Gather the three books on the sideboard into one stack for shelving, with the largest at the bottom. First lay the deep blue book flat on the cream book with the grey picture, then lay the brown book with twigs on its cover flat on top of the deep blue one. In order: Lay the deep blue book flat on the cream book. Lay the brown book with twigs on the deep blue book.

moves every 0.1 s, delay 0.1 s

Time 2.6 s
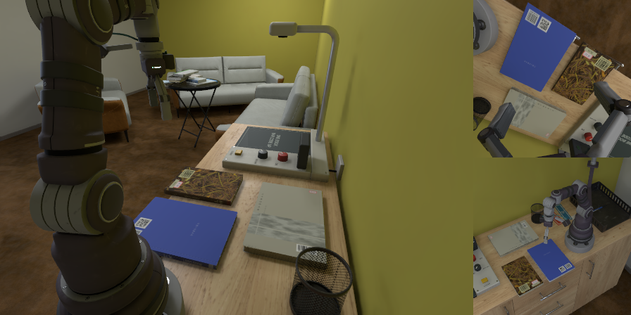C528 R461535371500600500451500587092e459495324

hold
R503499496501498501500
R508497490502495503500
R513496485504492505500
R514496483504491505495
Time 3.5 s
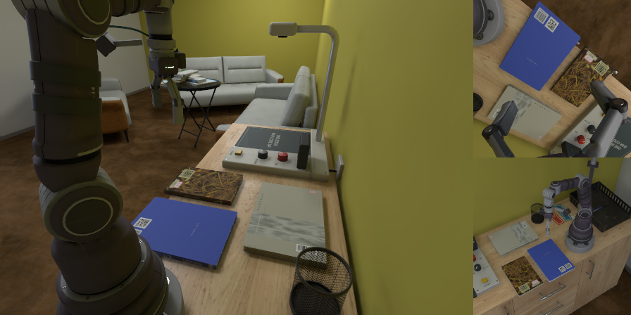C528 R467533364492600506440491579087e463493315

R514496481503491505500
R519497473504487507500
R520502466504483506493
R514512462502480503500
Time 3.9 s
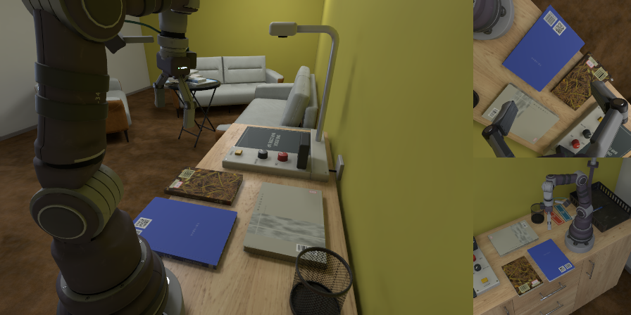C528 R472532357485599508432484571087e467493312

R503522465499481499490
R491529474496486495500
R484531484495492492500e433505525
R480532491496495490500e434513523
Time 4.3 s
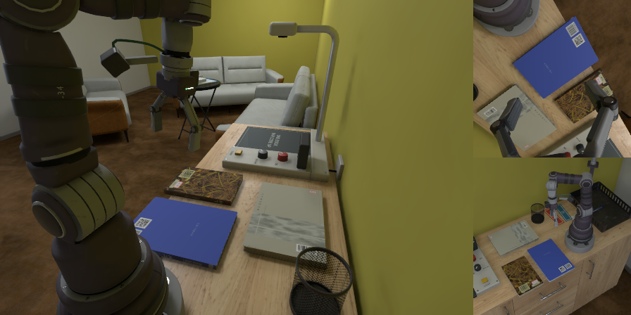C528 R472539346485599504419486556077e459492311

R474537495496496486500e434522513
R468544498495496482495e434528501
R464549500494495479500
R464552503493494478500
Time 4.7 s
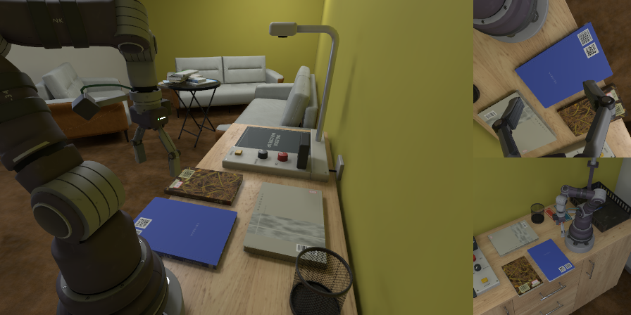C528 R463553345502600498415503552072e436498317

R465551507493493478500
R466551512492493479495
R468549517492492480500
R469549522491491482494
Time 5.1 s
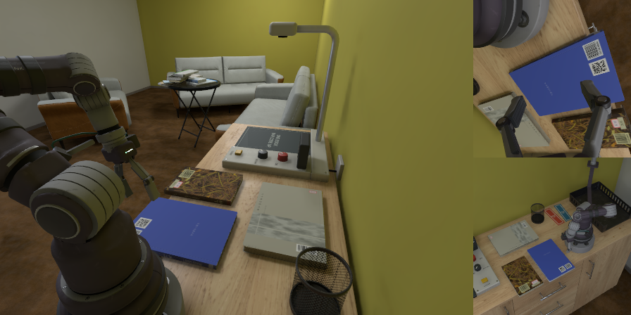C528 R452570347528595490415530544067e421510315

R471548527490489483500
R472547531490489483500
R475542530491490485500
R477537527493491487500
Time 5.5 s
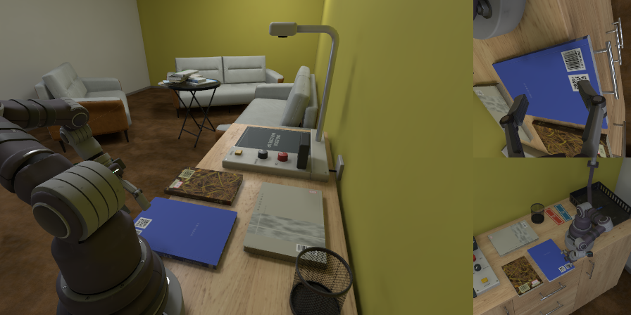C528 R443585356551585484420553529063e417522325

R483525520496494492500
hold
hold
hold
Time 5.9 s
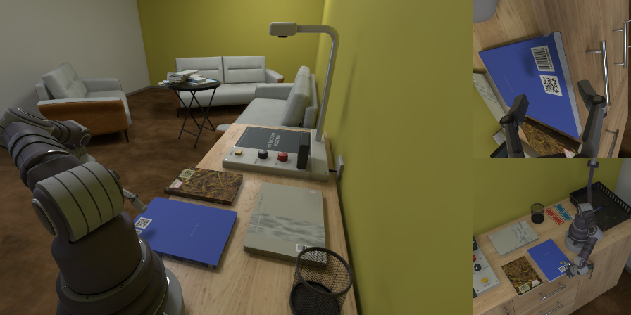C528 R438594362560578483425562521063e421532336

hold
hold
hold
R503506502498500494497
R507512502497500489500e506516510
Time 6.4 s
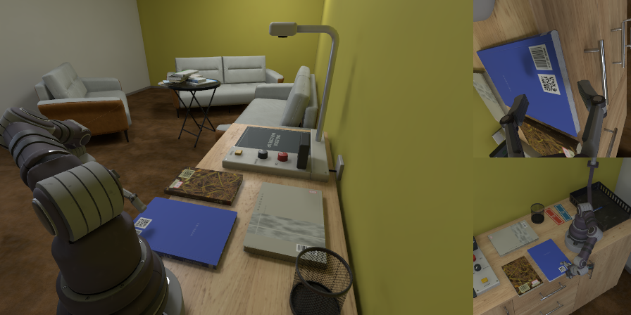C528 R438594362560579484424562521063e421532336

R513519499497500489500e503518506
R516520496498500493500
R514515496
R508508498
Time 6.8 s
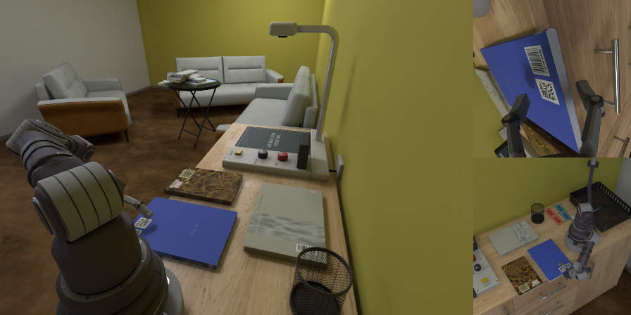C528 R442599362568571481432571519060e422537339

hold
R500501500500500500460
R500500500500500500460
R500500500500500500460
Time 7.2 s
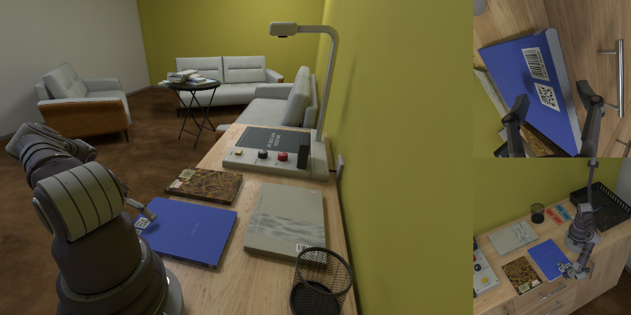C528 R443601362568571481432571519060e422538338

hold
R500500500500500500460
R500500500500500500460
R500500500500500500490
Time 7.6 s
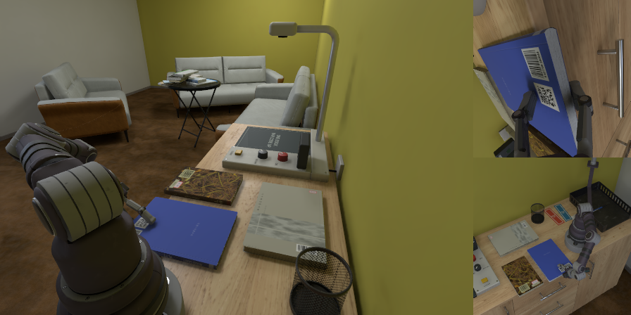C528 R443601362569570481432571519042e422538338

R500500501500500501490
R500499501500500502490
R499493501
R498485501501500502500
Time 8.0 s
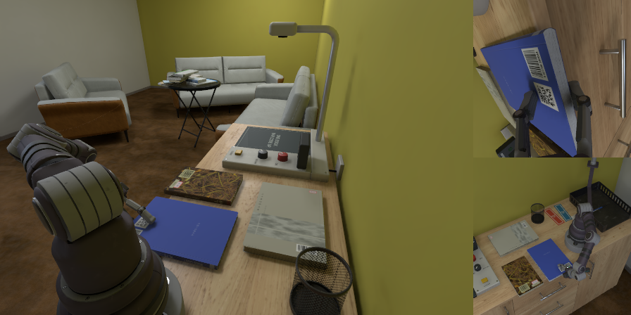C528 R444600362570569481433572518040e422539338

R498477501
R499473501500500502490
R501469500500500501490
R504467499500500501490
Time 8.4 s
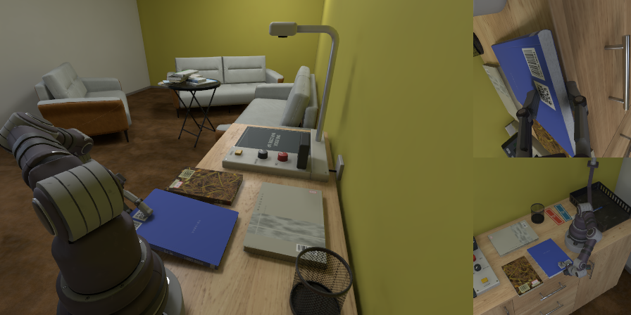C528 R443593362569569481433572519033e421534337

R507464498500500500490
R510461498500500500490
R515458496500500500490
R519455495500500500490
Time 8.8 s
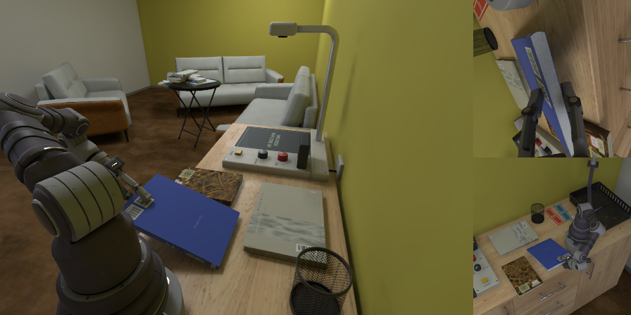C528 R446580361570569481434573519023e421526334

R524452493500500500490
R525451493500500499490
R520453494500500499491
R512459496500500500493
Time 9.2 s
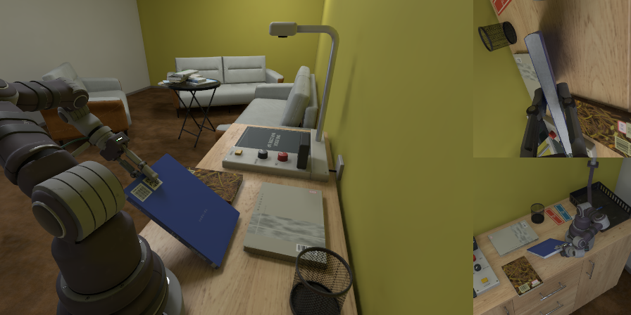C528 R453564359570568481434573518013e420518328

R505472498500500500493
R502485500500500499494
R500494500500500499494
R500497500
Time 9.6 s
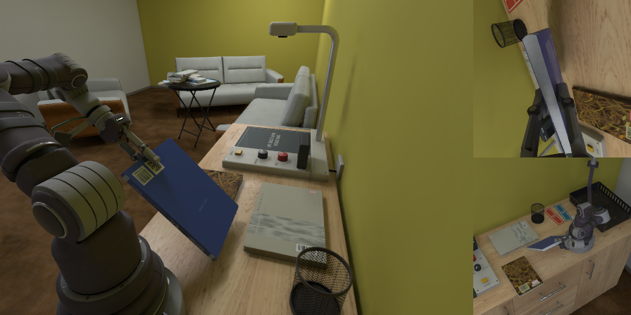C528 R455556358570569481434573518013e423513326

hold
hold
R500500500499500498500
hold
hold
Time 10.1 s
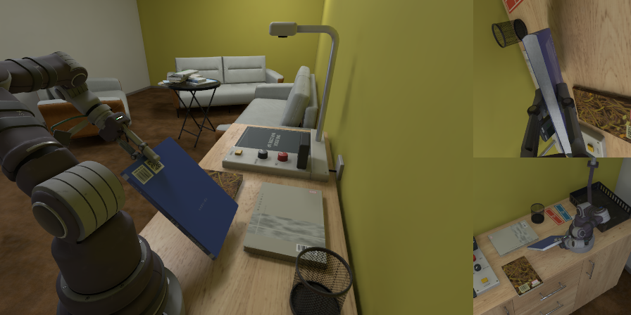C528 R455555358570569481434573518013e423512326

R500499500
hold
hold
R511494500500494501500
R523488501501488504500
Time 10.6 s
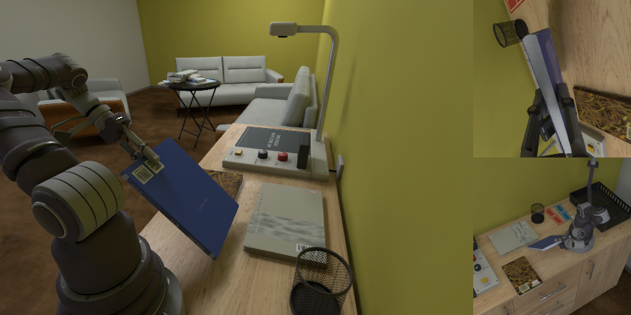C528 R455555358570568480434573518013e423513326

R532481501501483507500
R536477501501480508500
R538476501501478508500
R540476501501477507500
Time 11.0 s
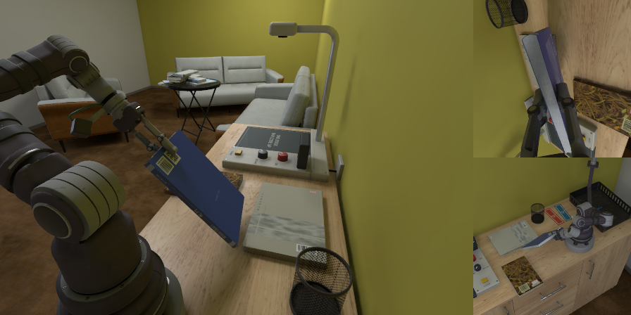C528 R466550359566575495425566505013e419517323

R540476501500477506500
R541478501499477506500
R541480500499477505500e523478513
R542483500499477505500e528472508
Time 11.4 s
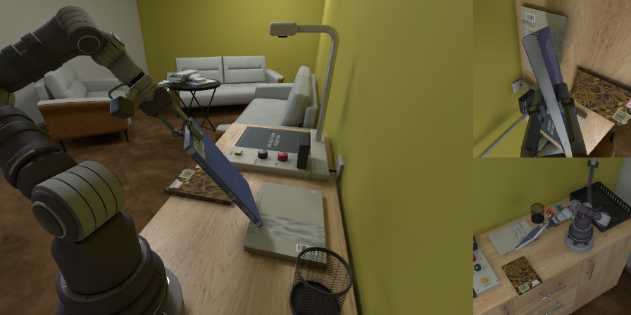C528 R479542359557581512421559484013e421516326

R542487499499477503500e531470502
R542491498499477501500e533470498
R541496497499476499500e534472495
R540500497500476498500e536474492
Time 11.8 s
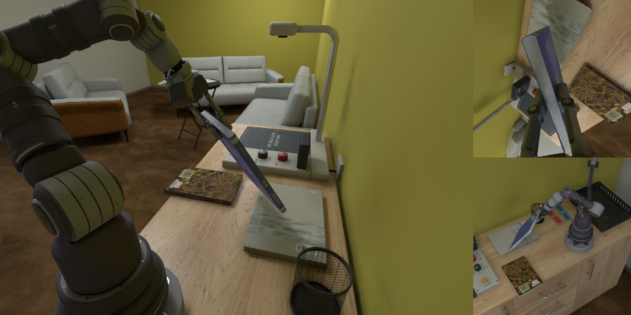C528 R493539359549584525425555462013e431506328

R540505496502476497500e538474486
R539509495503476496500e542474477
R538512494505477494500e547475467
R536515494506477494500e554479458
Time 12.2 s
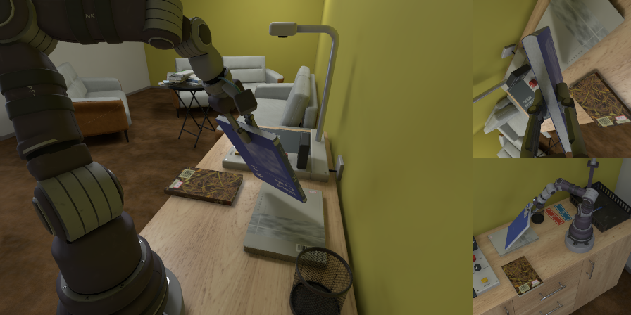C528 R506541358541582540440557444013e443497324

R535517494507477493500
R534519494507477494500e565498451
R535519494508478494500e565509456
R535520494509478495500e562518464
